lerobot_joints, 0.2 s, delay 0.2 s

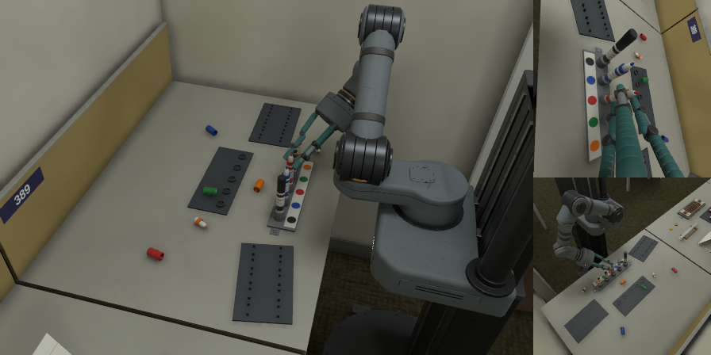R joints -6 92 43 110 10 84 84, 388 -171 855, 50 58 -65, 40 51 76, 32. Torso joints 673. Base. Camera 223 851 1705, 17 -73 -66, -97 -26 3
{"j1.pos": -5.7, "j2.pos": 91.9, "j3.pos": 42.7, "j4.pos": 109.9, "j5.pos": 10.0, "j6.pos": 84.4, "j7.pos": 84.1, "grip.pos": 25, "t1.pos": 672.5, "forward.pos": 0.0, "left.pos": 0.0, "turn_left.pos": 0.0}

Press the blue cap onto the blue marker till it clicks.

{"j1.pos": -5.3, "j2.pos": 91.8, "j3.pos": 41.8, "j4.pos": 109.8, "j5.pos": 9.1, "j6.pos": 85.0, "j7.pos": 84.4, "grip.pos": 27, "t1.pos": 673.1, "forward.pos": 0.0, "left.pos": 0.0, "turn_left.pos": 0.0}
